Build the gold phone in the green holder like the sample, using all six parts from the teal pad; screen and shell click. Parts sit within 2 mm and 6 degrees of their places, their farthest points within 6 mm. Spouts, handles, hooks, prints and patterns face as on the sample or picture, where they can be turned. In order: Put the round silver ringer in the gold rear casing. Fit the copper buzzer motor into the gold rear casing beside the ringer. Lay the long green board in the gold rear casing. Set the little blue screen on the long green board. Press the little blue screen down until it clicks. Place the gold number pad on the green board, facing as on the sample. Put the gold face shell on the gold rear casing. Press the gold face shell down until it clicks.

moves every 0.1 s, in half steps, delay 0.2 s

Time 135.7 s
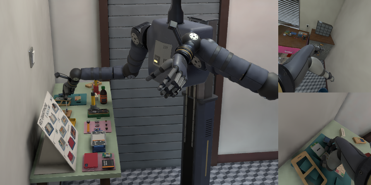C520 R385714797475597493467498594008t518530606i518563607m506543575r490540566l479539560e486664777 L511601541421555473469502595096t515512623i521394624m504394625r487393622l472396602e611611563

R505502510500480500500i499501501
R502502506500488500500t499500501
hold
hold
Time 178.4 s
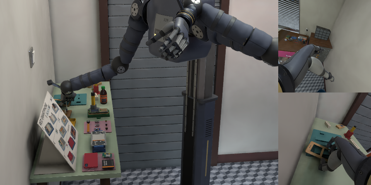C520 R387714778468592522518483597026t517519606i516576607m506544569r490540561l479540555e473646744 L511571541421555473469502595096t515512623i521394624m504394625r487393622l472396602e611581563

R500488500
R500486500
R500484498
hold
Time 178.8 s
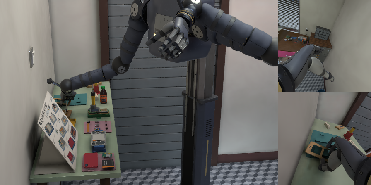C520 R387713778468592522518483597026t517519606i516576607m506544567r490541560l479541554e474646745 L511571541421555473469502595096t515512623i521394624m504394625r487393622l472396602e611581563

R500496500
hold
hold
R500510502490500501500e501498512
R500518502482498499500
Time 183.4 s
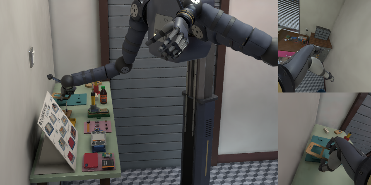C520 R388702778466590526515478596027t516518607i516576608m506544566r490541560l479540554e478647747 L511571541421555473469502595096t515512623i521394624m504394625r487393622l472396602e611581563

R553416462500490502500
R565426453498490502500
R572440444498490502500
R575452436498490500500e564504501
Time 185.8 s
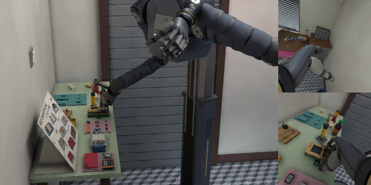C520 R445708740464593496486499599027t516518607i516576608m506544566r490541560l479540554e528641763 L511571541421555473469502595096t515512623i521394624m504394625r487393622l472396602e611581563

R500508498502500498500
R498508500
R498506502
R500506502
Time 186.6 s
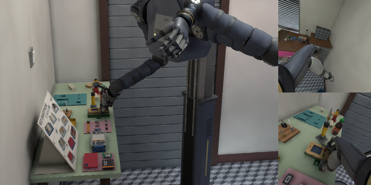C520 R445711741464593497486498599027t516518607i516576608m506544566r490541560l479540554e527642762 L511571541421555473469502595096t515512623i521394624m504394625r487393622l472396602e611581563

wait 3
R500500502500502500500
R500500502500504500500
R500500504500504500500
R500500506500504500500
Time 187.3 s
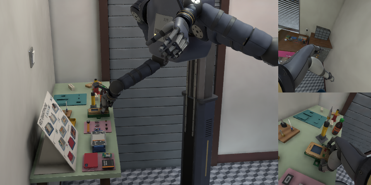C520 R445711741464593497487498599027t516518607i516576608m506544566r490541560l479540554e527642762 L511571541421555473469502595096t515512623i521394624m504394625r487393622l472396602e611581563

R500500504500504500500
R500500502
R498500502500502500500
hold
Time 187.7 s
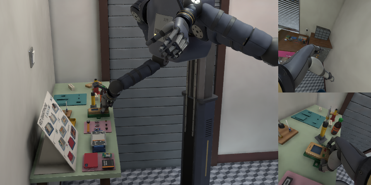C520 R445711741464593498490498599027t516518607i516576608m506544566r490541560l479540554e527642761 L511571541421555473469502595096t515512623i521394624m504394625r487393622l472396602e611581563

hold
hold
R502500500
R502500498
hold
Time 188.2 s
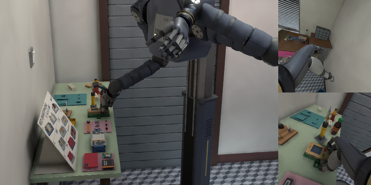C520 R445711742464593498491498600027t516518607i516576608m506544566r490541560l479540554e527642761 L511571541421555473469502595096t515512623i521394624m504394625r487393622l472396602e611581563

hold
hold
Rt501502500i500498500
R500498500t500499500i500499500
Ri500502500
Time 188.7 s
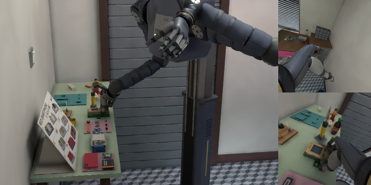C520 R445711741464593498491498600027t516518607i516576608m506544566r490541560l479540554e527642760 L511571541421555473469502595096t515512623i521394624m504394625r487393622l472396602e611581563

Rt499497501i499503501
Ri499503502
hold
Rt500499501m500500504r500500502l500500502
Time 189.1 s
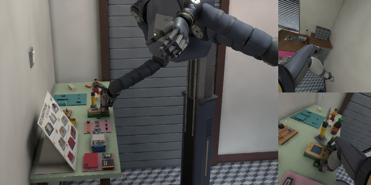C520 R445711741464593498491498600031t516515607i516579608m506544566r490541560l479540554e527642760 L511571541421555473469502595096t515512623i521394624m504394625r487393622l472396602e611581563

Rm500500506r500501503
R500494500m500500506r500500504
R500484500m500500504r500500502l500500502
R500484502r500500502
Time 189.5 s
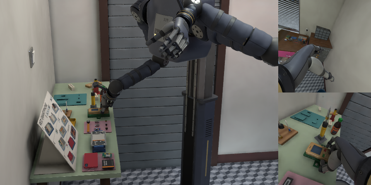C520 R445711741464593498491498600033t516514609i515580610m506543571r490541562l478540556e527642760 L511571541421555473469502595096t515512623i521394624m504394625r487393622l472396602e611581563

Rr500500502l500500502
Rm500500501
hold
Rr500499501l500499501
R498498498502500494500t501505498i501495498l501499502
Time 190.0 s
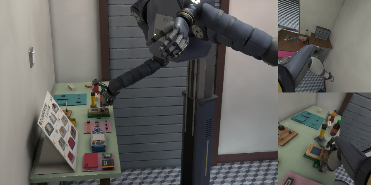C520 R445708742464593498491498600033t516514609i515580610m506543574r490541565l478540558e528642761 L511571541421555473469502595096t515512623i521394624m504394625r487393622l472396602e611581563

R494498498502500480500
R490498499502498470500e460516497
R488500497504498468500t500503499i501495499e454516495
R488500497504498468500i501497499l500500499e453516490
R490500499504500468500t500508498i501492497m500500498r500500498l500500498e453514486
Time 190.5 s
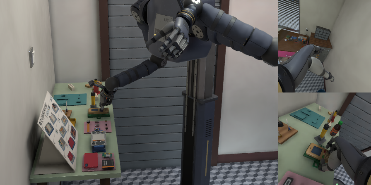C520 R445708741477597499490498599026t517518607i516575608m506543574r490540566l479539560e523644760 L511571541421555473469502595096t515512623i521394624m504394625r487393622l472396602e611581563

R494502498502500476500t500501500i500499500m500501500r499500500l500499500
R496510500t501505499i501494499m500500498r500500499l500500499
R498516502502500498500t500498501i499502502m500500501r500500501l500500501
R500516500t500499500
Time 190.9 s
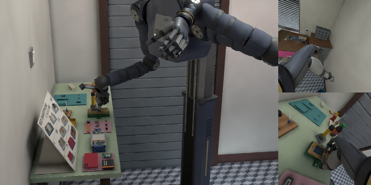C520 R443708741499600502489498599017t516524606i517569606m506544573r490540565l479539559e514647758 L511571541421555473469502595096t515512623i521394624m504394625r487393622l472396602e611581563

R502522500i499504502
R502530502t501498502i499504502
R502532502i499505503
Rt501497504
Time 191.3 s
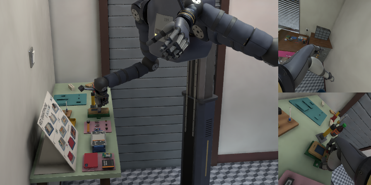C520 R443710741499600503489497599017t516524604i517569606m506544574r490540566l478539560e513647757 L511571541421555473469502595096t515512623i521394624m504394625r487393622l472396602e611581563

R502530504i499505504
Rt501496505i498506504
Rt502495506i499506505
R502514504t500487507i497516506
R502486504t500485507i497518506
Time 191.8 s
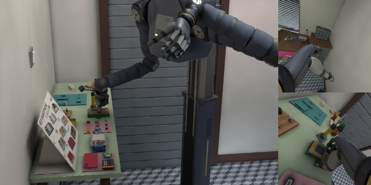C520 R443710741498600502489497599017t516525603i517569605m506544574r490540566l478539560e513647756 L512571541421555473469502595096t515512623i521394624m504394625r487393622l472396602e611581563

R508462499500500502500t499482506i497519505
R518442495503500514500t499492501i499506500e525488518
R531434490506500524500t500502498i501495498e540482523
R539432489506500528500t500506498i501492498e550478522
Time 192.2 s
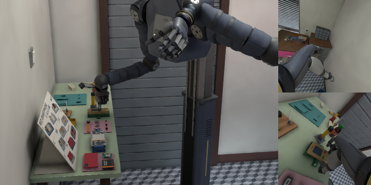C520 R444705741497600502489497599041t516509611i514588611m506544574r490540566l478539560e515647757 L510571542421556473469502595096t515512623i521394624m504394625r487393622l472396602e611581563

R539438491506500528500t500505498
R534450493506500528500i501497499
R526464496504500524500
R520474496503500518500i500499500
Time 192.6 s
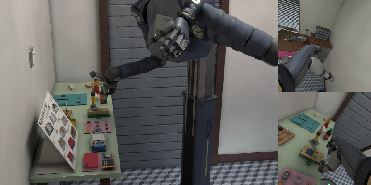C520 R451691739477597507490491599033t516514609i515581609m506544574r490540566l478539560e524643762 L511571541421555473469502595096t515512623i521394624m504394625r487393622l472396602e611581563

R512484497503500510500
R504494498
hold
R500500500
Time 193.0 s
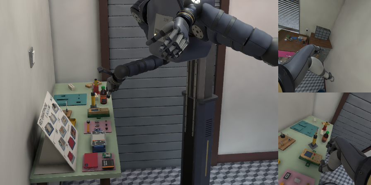C520 R454685738466594509491487599032t515514608i515579609m506544574r490540566l478539560e531639764 L511571541421555473469502595096t515512623i521394624m504394625r487393622l472396602e611581563

R500500500
hold
hold
hold
hold
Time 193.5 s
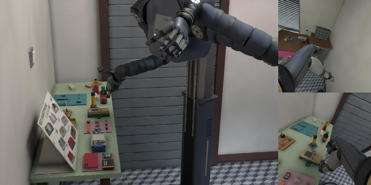C520 R454685738467594509491487599032t515514608i515579609m506544574r490540566l478539560e531639764 L511571541421555473469502595096t515512623i521394624m504394625r487393622l472396602e611581563

hold
hold
hold
hold
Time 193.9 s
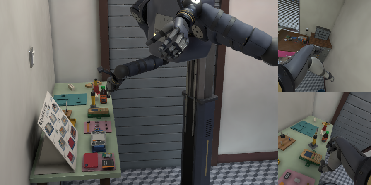C520 R454685738467594509491487599032t515514608i515579609m506544574r490540566l478539560e531640764 L511571541421555473469502595096t515512623i521394624m504394625r487393622l472396602e611581563

hold
hold
hold
hold
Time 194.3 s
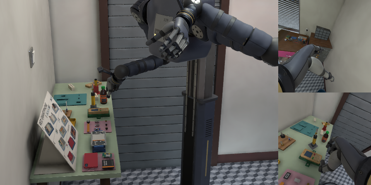C520 R454685738467594509491487599032t515514608i515579609m506544574r490540566l478539560e531640763 L511571541421555473469502595096t515512623i521394624m504394625r487393622l472396602e611581563

done
